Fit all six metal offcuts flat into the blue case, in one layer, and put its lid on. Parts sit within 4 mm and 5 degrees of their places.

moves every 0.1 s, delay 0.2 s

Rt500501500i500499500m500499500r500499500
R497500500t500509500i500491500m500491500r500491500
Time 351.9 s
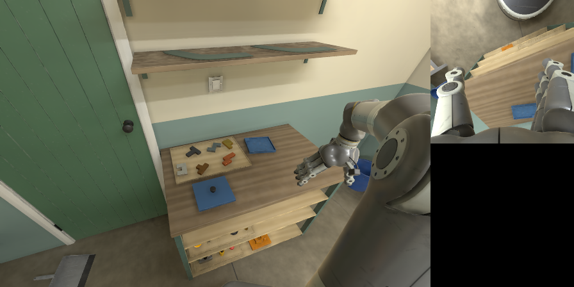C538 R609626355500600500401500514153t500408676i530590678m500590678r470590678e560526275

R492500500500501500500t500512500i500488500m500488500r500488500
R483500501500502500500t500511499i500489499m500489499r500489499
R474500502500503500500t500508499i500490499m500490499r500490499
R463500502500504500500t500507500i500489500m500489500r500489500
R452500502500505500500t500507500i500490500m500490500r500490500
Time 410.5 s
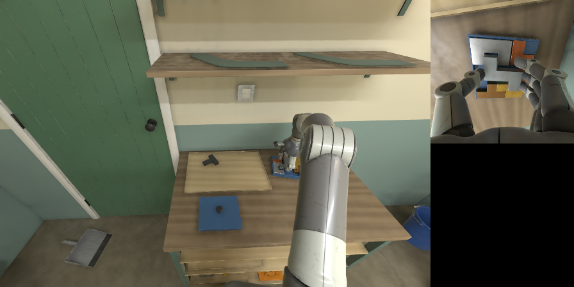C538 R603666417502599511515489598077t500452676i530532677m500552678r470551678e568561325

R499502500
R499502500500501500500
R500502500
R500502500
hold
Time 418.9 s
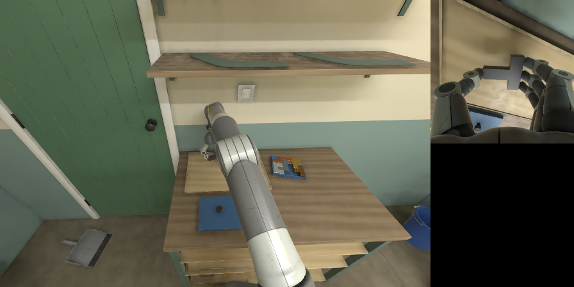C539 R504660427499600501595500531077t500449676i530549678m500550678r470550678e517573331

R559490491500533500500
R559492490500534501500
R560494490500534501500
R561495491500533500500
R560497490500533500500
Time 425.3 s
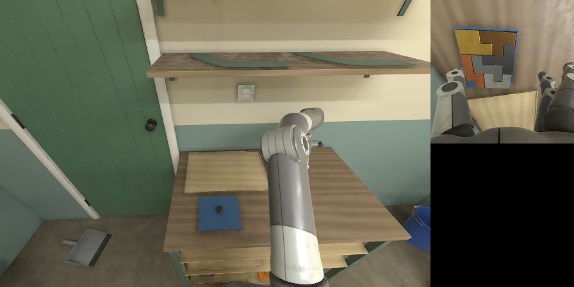C538 R606658408500600500481500402153t500408676i530622659m500591678r470623658e547567332

R483489490500495500500t500510499m500490499
R472488484500492500500t500508499m500490499
R460488476500488500500t500507499m500489499
R452489471499485500500t500506500m500489500
R447492468499484500500t500507500m500488500
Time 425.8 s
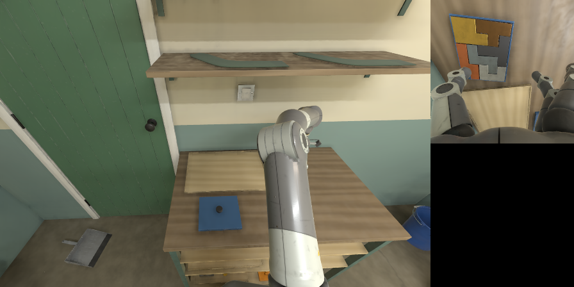C538 R599654404500600501489501401130t500421676i530625657m500574678r470624657e542560327

R446494468499484500500t500507500m500487501
R445495467499484500500t500508499m500488500
R445497467499483500500t500508500m500488500
R445499467499483500500t500509500m500489500
R445500467499484500500t500509500m500488500
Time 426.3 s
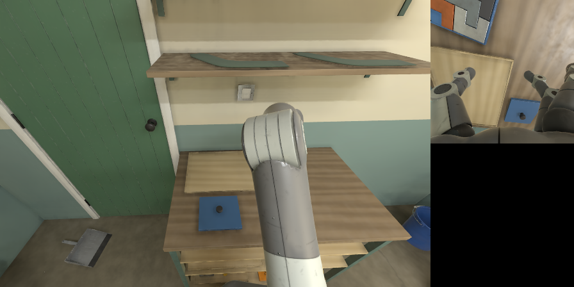C538 R571650387500600501519501402102t500431676i530625656m500556678r470624657e528542306

R445501467499484500500t500510500m500488500
R445501467498483500500t500510500m500488500
R445503467498483500500t500510500m500488500
R445505467499484500500t500509500m500495500
R447507468500484500500t500511500m500495500
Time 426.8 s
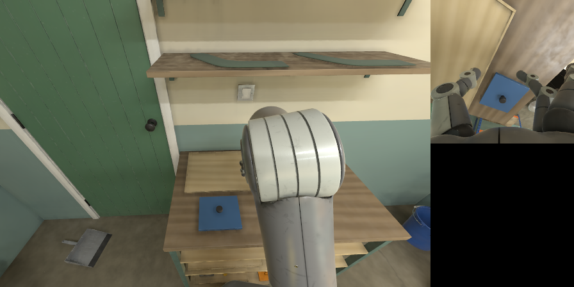C538 R541650369500600501549501413073t500443676i530625656m500539678r470624657e524531285

R450509470499485500500t500512500m500497500
R458511475499487501500t500512500
R467512480499490501500t500512500
R480511487500494501500t500503499i500499501m500494499r500500501
R491510494t500509497i500496503m500484495r500497503
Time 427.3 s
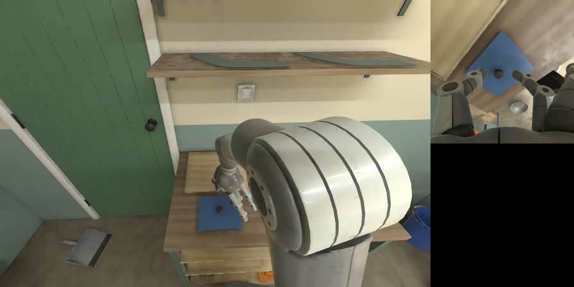C538 R513655352501600500572500431050t500458676i530625656m500531678r470624657e525527273

R497506498500499500500t500502499i500500501m500498499r500500501
Rt500509499i500498503m500493498r500496503
Rt500501501i500502499m500510502r500502499
Rm500508502
R500500501m500508502
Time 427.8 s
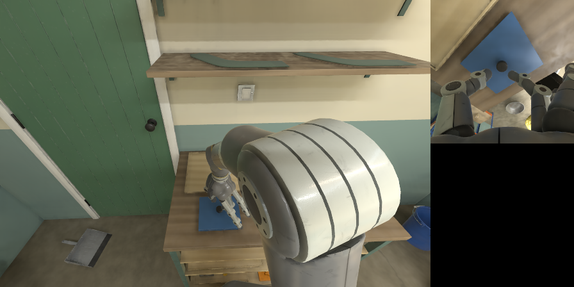C538 R507659349501600500576500435034t500467675i530624657m500523676r470623658e522528273

R500504500i500501499
R500510500
R500514500
R500516500
R501515500i500502498
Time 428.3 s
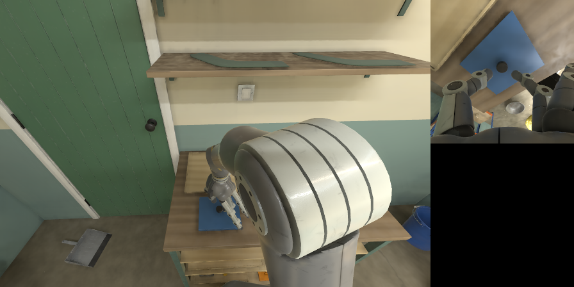C538 R507661349500600500576500435040t500467675i530624658m500530678r470624657e521528274

R501513500
R500510500
R500507500
R500503500
hold
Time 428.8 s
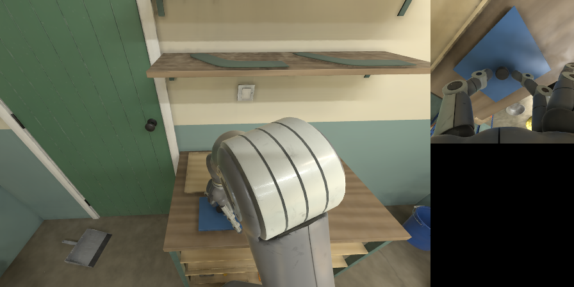C538 R507668349500600500576500435040t500467675i530623659m500530678r470624657e517531278

Rt500503500i500502498m500496500
Rt500511500m500488500
hold
Rt500511500m500489500
Rt500502499i500502498m500493498r500499501
